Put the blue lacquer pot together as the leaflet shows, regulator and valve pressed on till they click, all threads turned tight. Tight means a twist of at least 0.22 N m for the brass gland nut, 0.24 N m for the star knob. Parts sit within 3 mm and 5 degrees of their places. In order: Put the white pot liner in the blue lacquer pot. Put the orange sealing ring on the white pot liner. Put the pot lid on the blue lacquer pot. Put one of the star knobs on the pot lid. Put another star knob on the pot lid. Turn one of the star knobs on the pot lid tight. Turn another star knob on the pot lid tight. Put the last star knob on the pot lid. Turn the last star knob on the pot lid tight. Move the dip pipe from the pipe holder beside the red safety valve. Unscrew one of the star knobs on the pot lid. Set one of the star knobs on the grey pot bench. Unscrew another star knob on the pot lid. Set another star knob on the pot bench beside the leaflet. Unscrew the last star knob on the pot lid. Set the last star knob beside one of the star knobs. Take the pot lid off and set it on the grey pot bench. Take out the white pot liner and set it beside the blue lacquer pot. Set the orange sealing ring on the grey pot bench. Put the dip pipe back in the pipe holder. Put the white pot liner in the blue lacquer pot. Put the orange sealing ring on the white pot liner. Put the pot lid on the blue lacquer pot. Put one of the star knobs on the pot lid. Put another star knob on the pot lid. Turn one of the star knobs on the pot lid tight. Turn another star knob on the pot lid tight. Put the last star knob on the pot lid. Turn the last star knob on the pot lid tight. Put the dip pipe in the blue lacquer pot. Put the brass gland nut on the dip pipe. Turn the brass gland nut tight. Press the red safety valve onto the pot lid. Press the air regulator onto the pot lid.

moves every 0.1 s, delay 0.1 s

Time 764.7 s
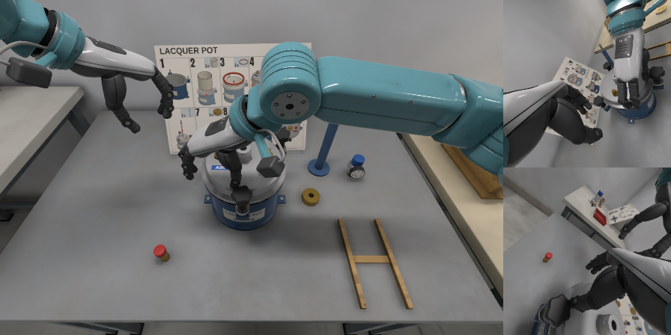C550 R484582311500600501403500526077t505507625i522599625m504599625e580543300 L454561331500600500430500429042t515482625i521425625m504425625e378531274 E500550

R493502477t505481497
R483501484t509490499
R477500494t513498501
R477499506t512506503
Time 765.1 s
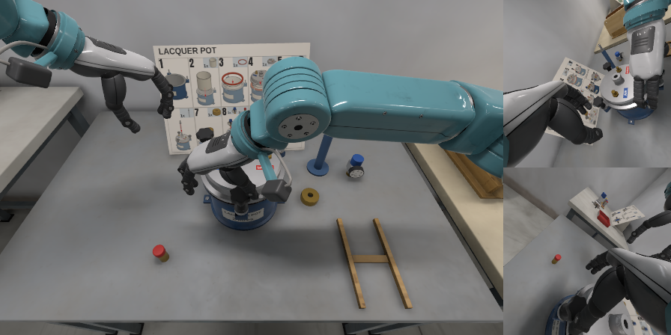C550 R480583305500600500403500525096t511478619i522599625m504599625e575544301 L454561331500600500430500429042t515482625i521425625m504425625e378531275 E500550

R482499517t507514505
R494500523t498516505
R507501524t494513504
R517502519t489511503
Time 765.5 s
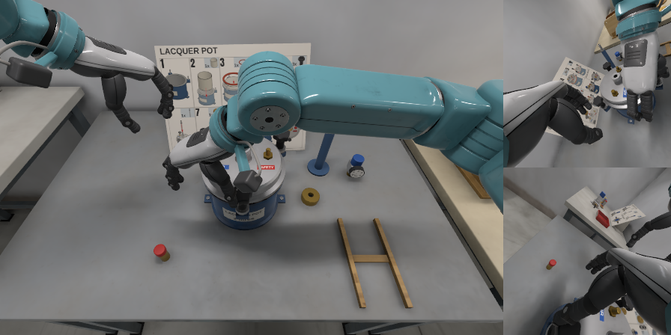C550 R476583310500600499404500527094t535490622i522599625m504599625e572543302 L454561331500600500430500429042t515482625i521425625m504425625e378531275 E500550

R523503510t476507502e523499495
R524505499t472496500
R520505488t473484499
R510506480t480472497
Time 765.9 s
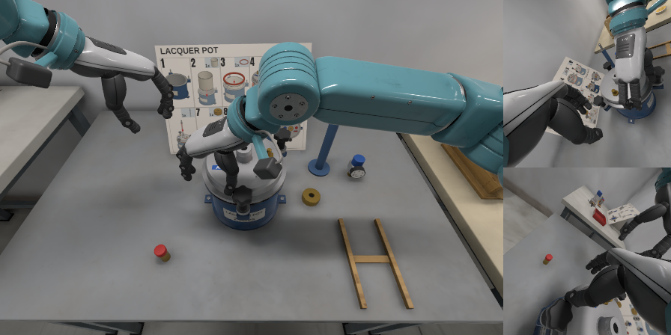C550 R483581312499600501404499527061t517523625i522599625m504599625e580542300 L454561331501600500430500429042t515482625i521425625m504425625e379531275 E500550

R498506477t493465496
R486504482t506469495
R478502491t516481498
R480500499t520495502
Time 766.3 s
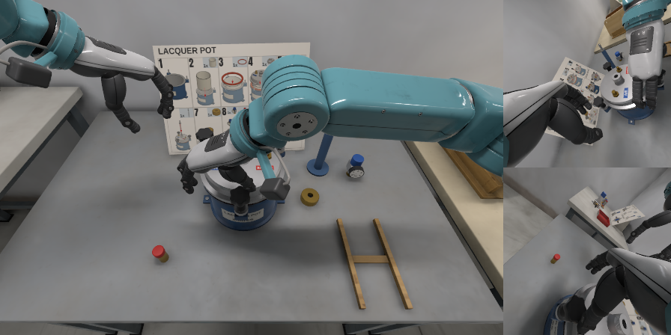C550 R481583306501600501403501525096t495481617i522599625m504599625e575543301 L454561331500600500430500429042t515482625i521425625m504425625e378531275 E500550

R486499499t520506506
Rt518515508
Rt513521509
Rt506522507
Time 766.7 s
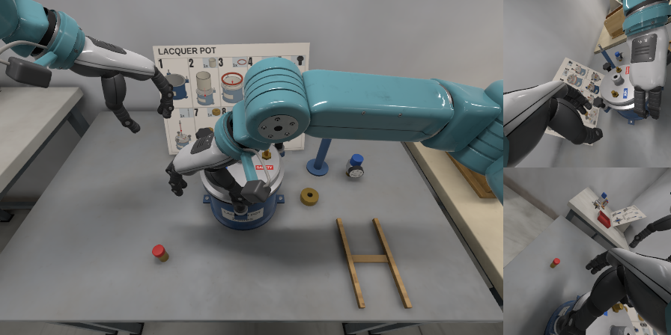C550 R477583305500600500403500525096t520479619i522599625m504599625e573543302 L454561331500600500430500429042t515482625i521425625m504425625e378531275 E500550

Rt500518504
Rt497513502
R498498499t494507500i500496500m500496500
R495494496t494507500i500490500m500490500
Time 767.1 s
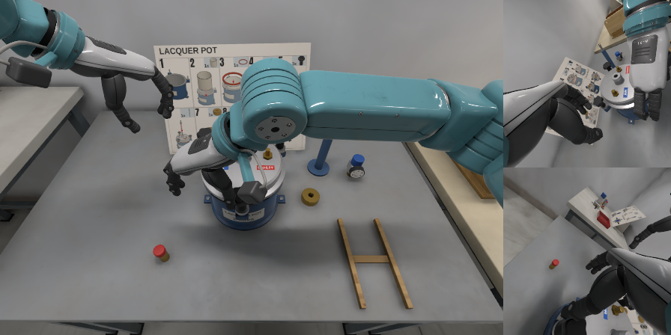C550 R477583306500600500403500526082t520501625i521598625m504599625e573543302 L454561331500600500430500429042t515482625i521425625m504425625e378531275 E500550

R495490494500499500500t495509500i500488500m500488500
R501489496500496500500t497512500i500488500m500488500
R508490499500493500500t499511500i500488500m500488500
R513494501500491500500t500499500i500499500m500499500
